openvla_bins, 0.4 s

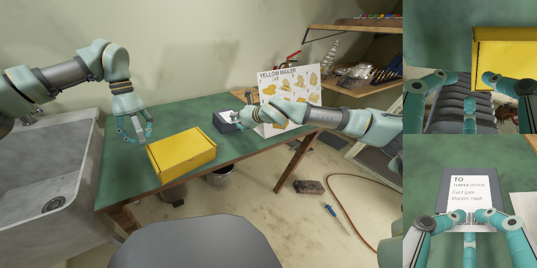R 161 -66 648, -29 1 96, 92 29 27, 15, tips 0 -15 147, 13 8 147, -14 8 147. L -199 15 471, 17 90 40, 47 -43 77, 39, tips 0 28 147, 24 -14 147, -24 -14 147. Base. Head -7 39. Camera 450, 0 -77 -63

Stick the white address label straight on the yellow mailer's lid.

128 127 126 128 128 128 2 128 131 127 125 126 126 131 126 126 128 128 128 128 128 128 71 128 128 128 128 128 128 128 128 128 128 128 128 128 128
